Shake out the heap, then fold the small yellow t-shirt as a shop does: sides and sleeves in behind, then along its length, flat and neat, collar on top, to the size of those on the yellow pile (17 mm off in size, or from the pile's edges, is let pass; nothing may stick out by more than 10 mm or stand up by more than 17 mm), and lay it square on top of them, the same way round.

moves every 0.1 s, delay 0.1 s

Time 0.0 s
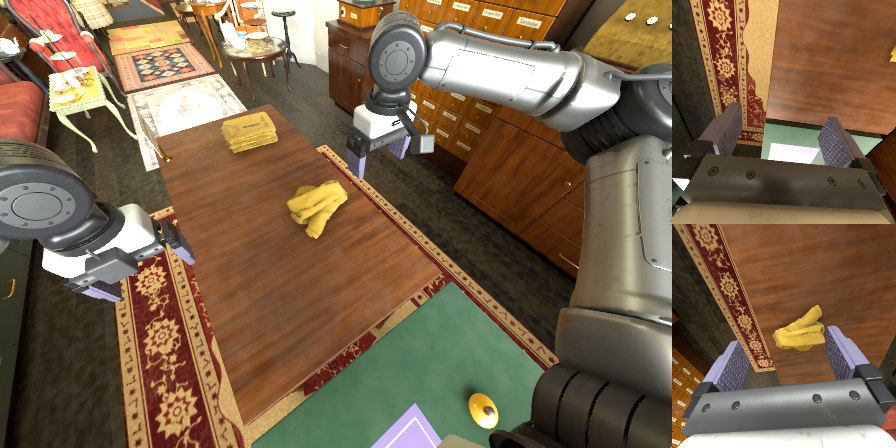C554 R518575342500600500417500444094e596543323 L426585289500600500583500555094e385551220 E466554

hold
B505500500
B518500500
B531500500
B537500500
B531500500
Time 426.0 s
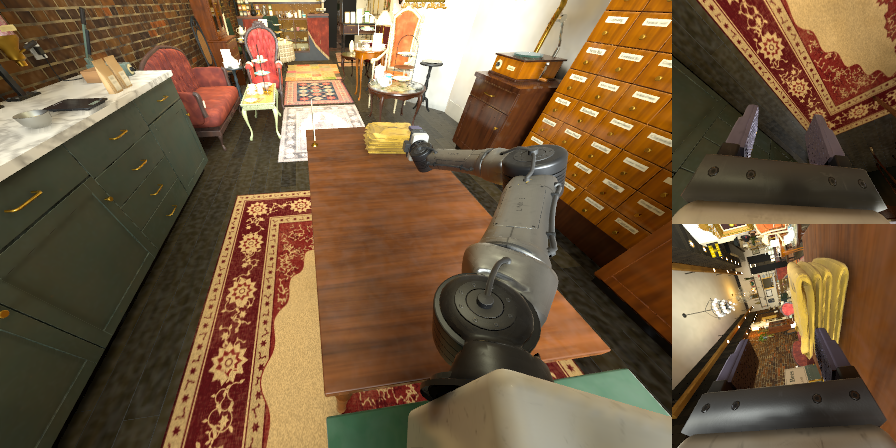C545 R574597469501509600500600491070e602565351 L396615226500600500578500437060e417568147 E426545

R510472492493500500500
R510469491492500500500
R510467491491500500500
R510467491491500500500
R510467491491500501500
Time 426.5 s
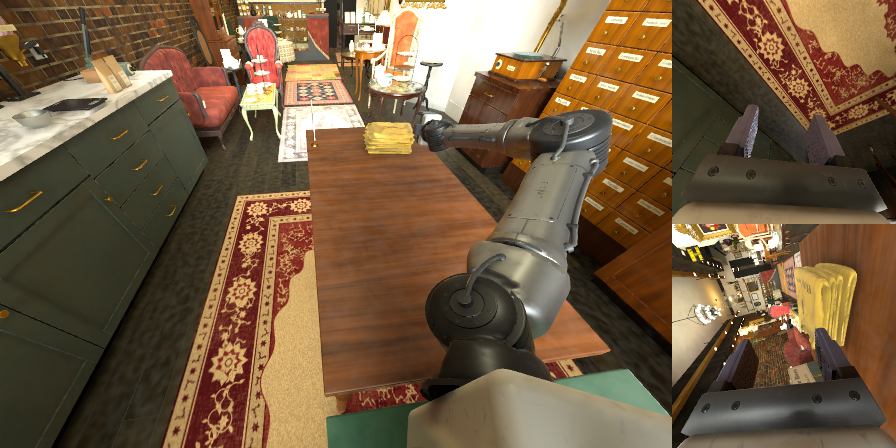C545 R580582464502524597500597476070e602544345 L396615226500600500578500437060e417567147 E426545

R510468491492500501500
R509471491492500500500
R508474492493500500500
R506479494495500500500
R504486496496500500500
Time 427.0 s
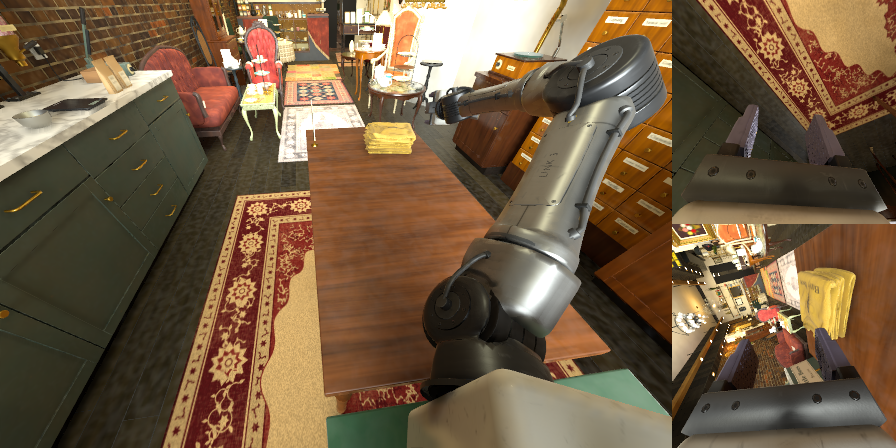C545 R584568460501536593499593464070e591523340 L396615226500600500578500437060e417567147 E426545

R503494498
hold
hold
R500500500
hold
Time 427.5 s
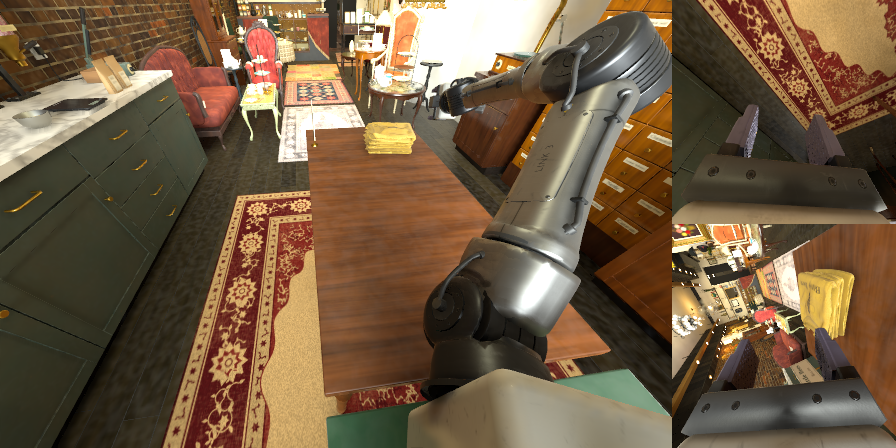C545 R585566459501538593499593462070e588520340 L396615226500600500578500437060e417567147 E426545

hold
hold
hold
hold
hold
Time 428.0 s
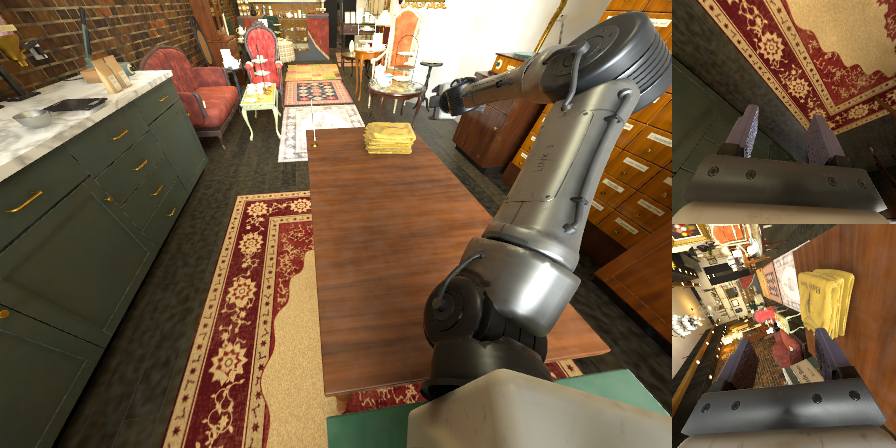C545 R585566459501538593499593462070e588520340 L396615226500600500578500437060e417567147 E426545

done
